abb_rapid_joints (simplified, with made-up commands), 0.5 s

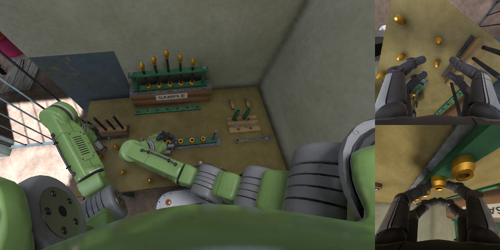R joints -60 11 13 60 96 126 158, 399 41 47, 40 -55 -74, 81 58 0, 22, tips 19 -16 146, 18 22 147, -18 6 142, -18 -6 142. L joints 27 -29 60 75 130 134 -49, 385 354 129, 0 0 -100, 88 47 0, 46, tips 18 31 147, 18 -31 147, -18 -30 147, -18 30 147. Torso joints 798. Base. Camera 92 -4 843, 43 -5 -90, -11 -99 0
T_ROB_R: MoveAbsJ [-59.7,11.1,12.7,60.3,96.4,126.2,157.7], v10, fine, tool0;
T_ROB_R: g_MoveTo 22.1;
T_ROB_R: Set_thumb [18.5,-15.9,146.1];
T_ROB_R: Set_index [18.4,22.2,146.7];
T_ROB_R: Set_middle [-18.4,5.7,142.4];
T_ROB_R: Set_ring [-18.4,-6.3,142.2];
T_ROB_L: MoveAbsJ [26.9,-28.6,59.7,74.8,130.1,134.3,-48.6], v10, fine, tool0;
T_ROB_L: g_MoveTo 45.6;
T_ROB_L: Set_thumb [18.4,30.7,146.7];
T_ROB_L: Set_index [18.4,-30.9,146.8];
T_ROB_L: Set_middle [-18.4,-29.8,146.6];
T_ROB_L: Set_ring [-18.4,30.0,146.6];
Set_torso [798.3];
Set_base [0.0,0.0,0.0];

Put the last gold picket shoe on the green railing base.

T_ROB_R: MoveAbsJ [-59.5,10.0,13.1,61.1,95.9,126.5,157.2], v10, fine, tool0;
T_ROB_R: g_MoveTo 7.1;
T_ROB_R: Set_thumb [18.6,-3.0,141.2];
T_ROB_R: Set_index [17.4,3.0,139.7];
T_ROB_R: Set_middle [-18.4,-0.4,139.4];
T_ROB_R: Set_ring [-18.4,-0.3,139.2];
T_ROB_L: g_MoveTo 45.3;
T_ROB_L: Set_thumb [18.4,31.3,146.7];
T_ROB_L: Set_index [18.4,-31.1,146.8];
T_ROB_L: Set_middle [-18.4,-29.7,146.7];
T_ROB_L: Set_ring [-18.4,30.3,146.7];
Set_base [0.0,-0.1,0.0];
